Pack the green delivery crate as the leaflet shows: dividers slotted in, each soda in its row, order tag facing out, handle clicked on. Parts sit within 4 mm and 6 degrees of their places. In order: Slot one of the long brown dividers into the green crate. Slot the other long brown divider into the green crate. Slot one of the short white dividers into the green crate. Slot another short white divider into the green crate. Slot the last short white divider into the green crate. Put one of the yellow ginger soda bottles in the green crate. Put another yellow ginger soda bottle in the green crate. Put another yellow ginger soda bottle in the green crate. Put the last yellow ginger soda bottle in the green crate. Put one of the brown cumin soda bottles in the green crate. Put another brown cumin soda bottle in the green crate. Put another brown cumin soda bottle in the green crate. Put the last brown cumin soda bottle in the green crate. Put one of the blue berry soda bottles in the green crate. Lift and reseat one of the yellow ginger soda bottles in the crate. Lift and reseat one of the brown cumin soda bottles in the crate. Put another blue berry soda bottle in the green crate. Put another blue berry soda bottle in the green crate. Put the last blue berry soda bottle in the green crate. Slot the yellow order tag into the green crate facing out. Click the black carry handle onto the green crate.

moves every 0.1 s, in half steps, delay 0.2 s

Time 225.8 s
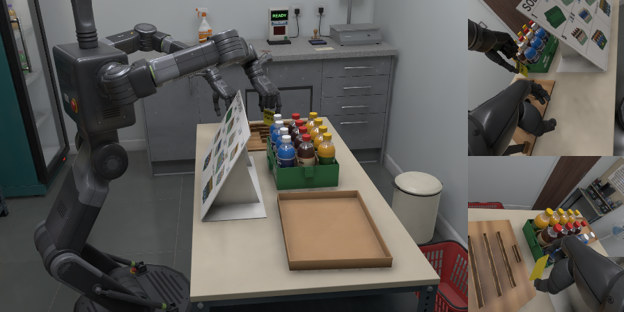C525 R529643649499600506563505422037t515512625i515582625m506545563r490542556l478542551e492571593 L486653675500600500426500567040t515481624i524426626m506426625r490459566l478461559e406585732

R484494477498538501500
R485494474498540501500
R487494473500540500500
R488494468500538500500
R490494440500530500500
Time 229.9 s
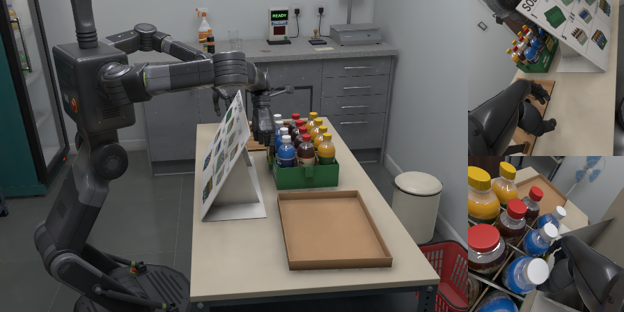C525 R526659601504599510504510401037t515512625i515582625m506545563r490542556l478542551e494578556 L486653675500600500426500567040t515481624i524426626m506426625r490459566l478461559e406585732

hold
Rt501507500i500493500r500501500
Rt500501500i500499500r500501500
Rt500499500i500501500r500499500
Rt500499500i500501500r500499500
Rt500498500i500502500
Rt500498500i500502500
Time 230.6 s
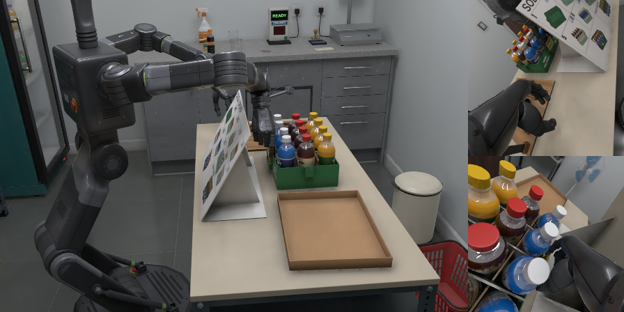C525 R525659601504599510504510401039t515510625i515583625m506545563r490542556l478542551e494578556 L486653675500600500426500567040t515481624i524426626m506426625r490459566l478461559e406585732

Rt500495500i500505500m500499503r500499502l500499502
Rm500499506r500499503l500499503
Ri500503500m500500506r500499507l501498506
Rm500500506l501500504
Rm500500505l500500502
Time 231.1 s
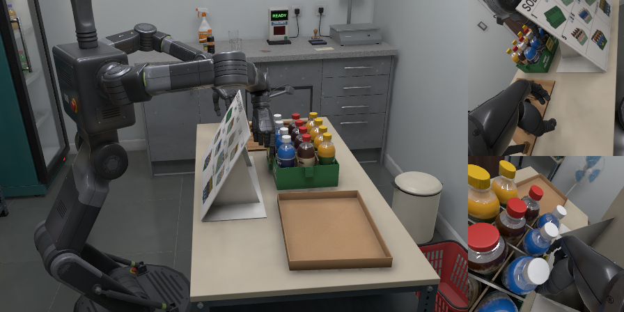C525 R525659601504599510504510401046t515505625i515588625m506544567r490541559l478540553e494578556 L486653675500600500426500567040t515481624i524426626m506426625r490459566l478461559e406585732

Rm500499504r500500502l500500502
Rm500500503r500500502
Rr500500502
Rl500500501
Rr500500501
hold
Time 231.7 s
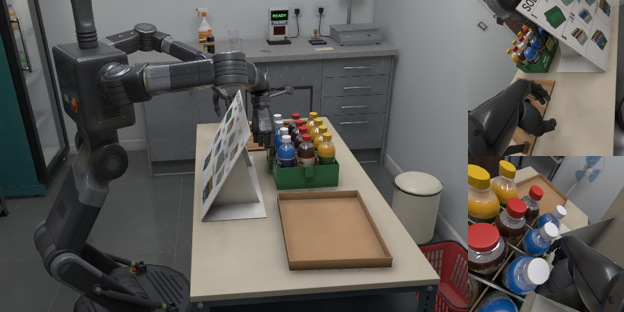C525 R525659601504599510504510401047t515504625i515589625m506544574r490540566l478540558e494578556 L486653675500600500426500567040t515481624i524426626m506426625r490459566l478461559e406585732

R496488502l501500501 L499488503500496500500
R496470502 L506462513500486500500
R498444501l501499501e494470496 L514438520500476500500
R497418499 L520420526501470497500
R497400499501498497500 L523414529502466499500
R499396498506494495500 L528416533500464500500e497442486
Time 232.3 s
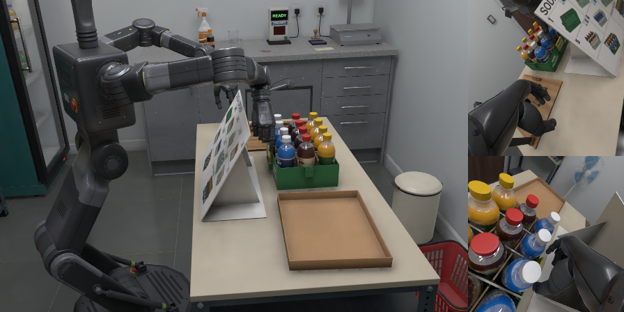C525 R526651601504599510504510401047t515504625i515589625m506544574r490540566l479539560e493575555 L489645677500600500418500558040t515481624i524426626m506426625r490459566l478461559e405580732

R503394496513488491500 L536426536500466500500e500448482
R505396493517486489500 L545442540500466500500
R514398488521484488500 L554458547500464500500
R530404483522482487500 L565474555502464499500
R539410480522480487500 L571484558502466499500
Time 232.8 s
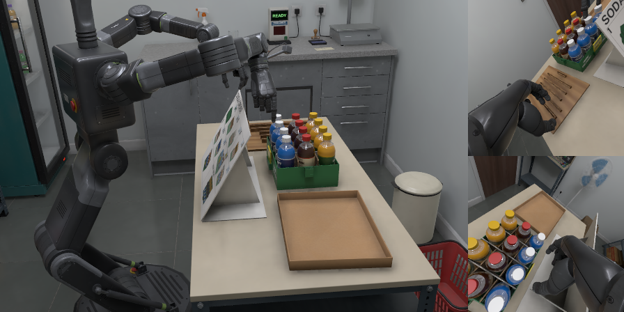C525 R527623600509597521514519403047t515504625i515589625m506544574r490540566l479539560e488566546 L499626687500600500404500529040t515481624i524426626m506426625r490459566l478461559e405566728

R541420480519484488500 L568490556500468500500e540508460
R539430479515486490500 L560492548501472497500
R530444483513490491500 L546494539501478497500
R518460491510494493500 L529496526502486499500
R507478496 L512496514
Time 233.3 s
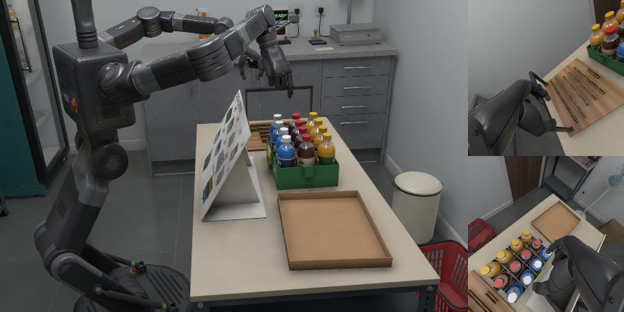C525 R538602595514591540531534411047t515504625i515589625m506544574r490540566l479539560e482564535 L517623701500600500400500500040t515481624i524426626m506426625r490459566l478461559e415568719

hold
R496498500499500498500
hold
hold
hold
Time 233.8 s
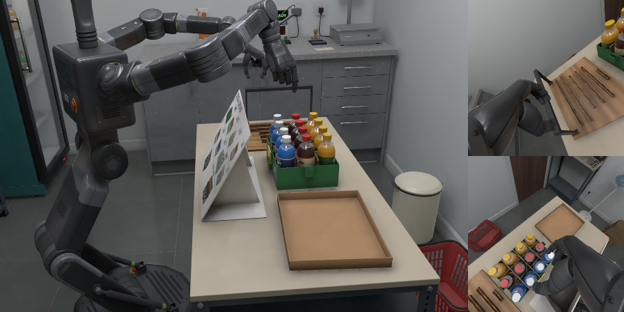C525 R540599594515589543533536413047t515504625i515589625m506544574r490540566l479539560e481564533 L520622704500600501400500496040t515481624i524426626m506426625r490459566l478461559e418569716

L496498502499498498500 B500500499
L495498507 B500500498
L492498511500498500500 B500500497
L490498512 B500500495
L488496512500498500500 B500499494
L487496515500496500500 B500499493
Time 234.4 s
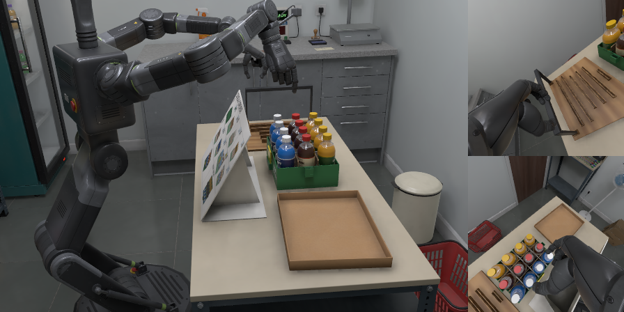C525 R540599593516589542533536413047t515504625i515589625m506544574r490540566l479539560e480564532 L520623704500600500400500495040t515481624i524426626m506426625r490459566l478461559e418569717

L487498518 B500499492
L484498521500496500500 B500499490
L483498524500496500500 B499499489
L481498525500496500500 B499499488
L478496529500494500500e485490514 B500499487
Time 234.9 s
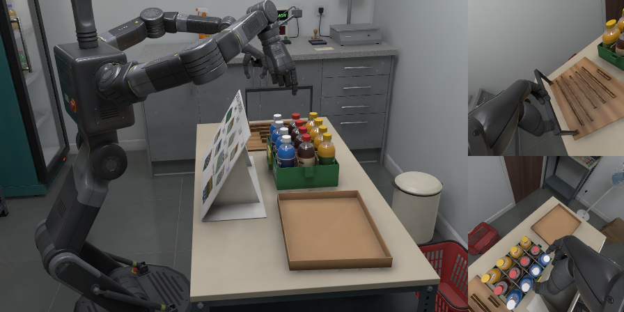C525 R539599588517589542530536412047t515504625i515589625m506544574r490540566l479539560e478564529 L520623704500600500400500495040t515481624i524426626m506426625r490459566l478461559e418569718

R496496502 L479496530500494500500e480488514 B500499486
L481498534500494500500 B500499485
L478500536500494500500 B499499484
L474496538500492500500 B499498483
L472496538500492500500 B500498482
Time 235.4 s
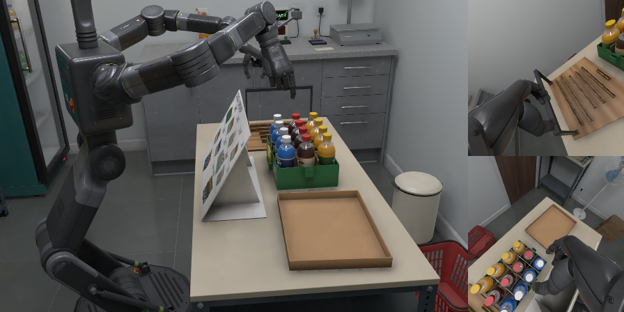C525 R537599579519589541525536410047t515504625i515589625m506544574r490540566l479539560e473564524 L520623704500600500400500496040t515481624i524426626m506426625r490459566l478461559e419567720

L473496540500492500500 B500498481
L474500542500492500500 B499499481
L471500546500492500500e474492524 B499499480
L468496547500492500500e471488523 B500498479
L468496547500492500500 B500498478
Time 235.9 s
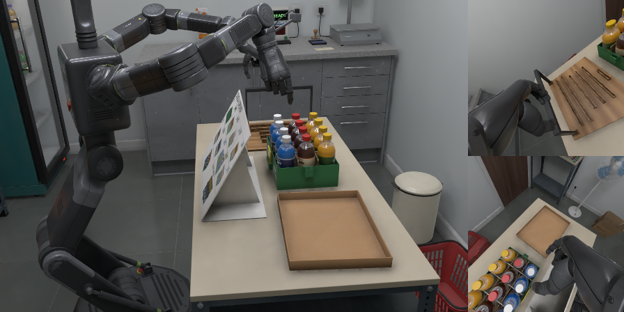C525 R534599567522589540519536409047t515504625i515589625m506544574r490540566l479539560e467564517 L520623704500600501400500495040t515481624i524426626m506426625r490459566l478461559e420566724

L469498546500490500500 B499498478
L469498549500490500500 B499498478
L467498550500492500500 B500498477
L467498550500490500500 B500498476
L468498552500490500500e468494525 B499498476
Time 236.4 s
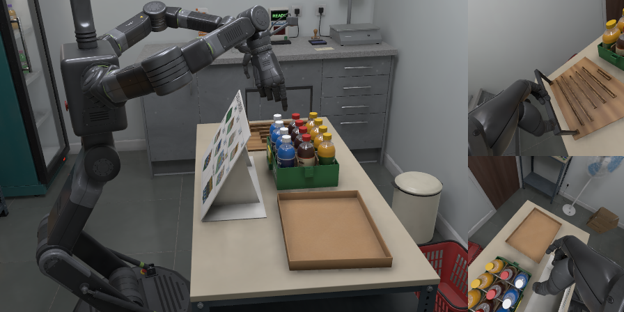C525 R530599553525589538511536407047t515504625i515589625m506544574r490540566l479539560e458564509 L520622704500600501400500495040t515481624i524426626m506426625r490459566l478461559e420564727

L467498554500490500500e466492526 B499498476
L464498554500490500500 B499498476
L464498554500490500500 B499498475
L466498553500490500500 B500498475
L466498553500490500500 B500498476
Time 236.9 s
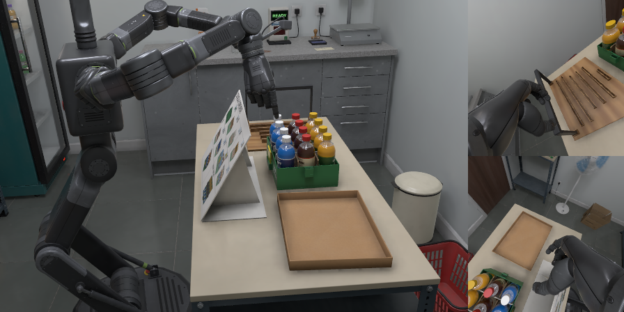C525 R523599539529589535502536407047t515504625i515589625m506544574r490540566l479539560e448564501 L520622704501600501400501495040t515481624i524426626m506426625r490459566l478461559e422563730

L469500554501490502500e465498524 B499497476
L467498554498490501500e463498525 B499497475
L465496551500490500500 B500498475
L465496551500490500500 B500498476
L468498552500490500500 B499498476
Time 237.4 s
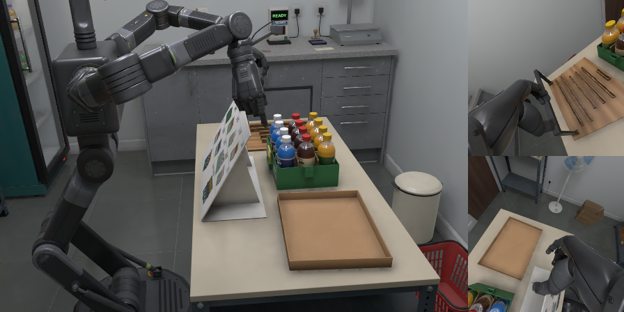C525 R515599525532589532493536407047t515504625i515589625m506544574r490540566l479539560e437564494 L520622704500600500400500495040t515481624i524426626m506426625r490459566l478461559e423563732

L469498551500490500500 B499498477
L469498549501490502500 B499498477
L469498549501492502500 B499498478
L469498546500492500500e464504522 B500498478
L471498546500492500500 B500498478
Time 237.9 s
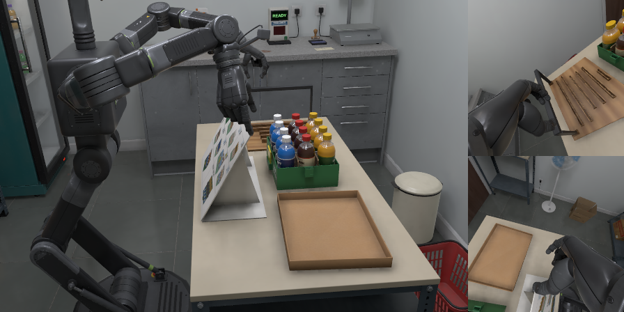C525 R506599512535589529485536408047t515504625i515589625m506544574r490540566l479539560e426564489 L520622704500600500400500495040t515481624i524426626m506426625r490459566l478461559e424565735

L473498545500492500500 B499498479
L473498545500492500500 B499499480
L471498541500492500500 B500499481
L473498540500492500500 B500498482
L477498538500492500500 B499498483
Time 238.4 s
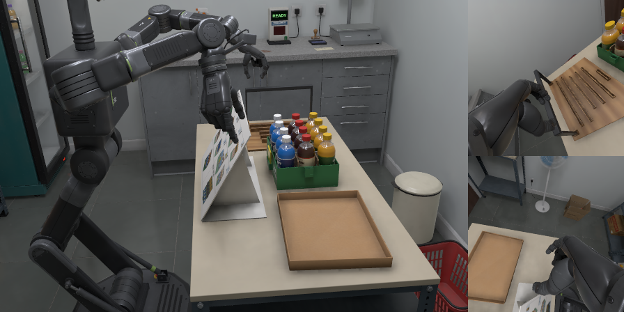C525 R498599501537589526478536409047t515504625i515589625m506544574r490540566l479539560e415564485 L520622704500600500400500496040t515481624i524426626m506426625r490459566l478461559e424568737

L478498533500492500500 B499499483
L478498531500494500500 B500499484
L478498533500494500500 B500498485
L481498529501494502500 B500499486
L484498526 B500499487
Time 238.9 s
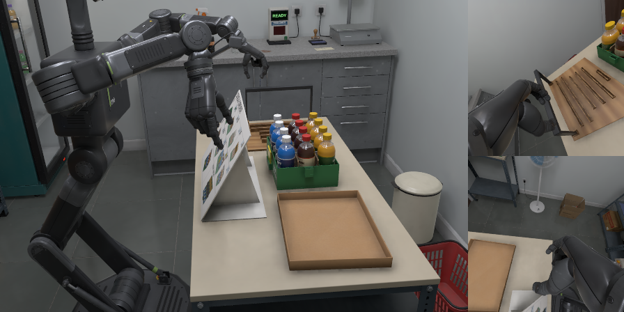C525 R490599494539589524472536411047t515504625i515589625m506544574r490540566l479539560e406564482 L520622704501600500400501495040t515481624i524426626m506426625r490459566l478461559e425572739

L486498525500496500500 B500499489
L487498522500496500500e482504509 B499499490
L487498518500496500500 B499499490
L487498515500496500500 B500499492
L489498514 B500499493
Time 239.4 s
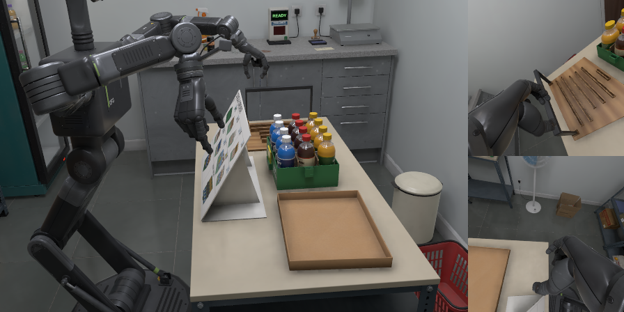C525 R484599488540589522468536412047t515504625i515589625m506544574r490540566l479539560e400564481 L520622704500600500400500496040t515481624i524426626m506426625r490459566l478461559e425575739

L493498513500498500500 B500500494
L494498510500498500500 B500500496
L495498507 B500500497
hold
L498498501
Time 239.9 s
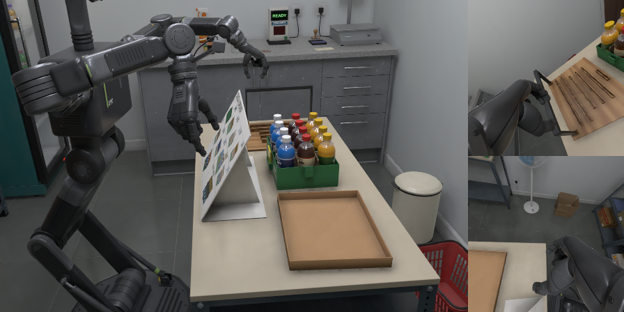C525 R481599486540589521466536413047t515504625i515589625m506544574r490540566l479539560e397564480 L520622704500600500400500496040t515481624i524426626m506426625r490459566l478461559e425577739

L498498501
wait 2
L500498500500498500500i500501500
L508500503500484500500t500497500i500502500m500501500
L516502505500468500500t501490499i499506499m500504499r500500499l501499499e523498488
L523502506500454500500t500497500i500502500m500501500r500501500l501500500e534498483
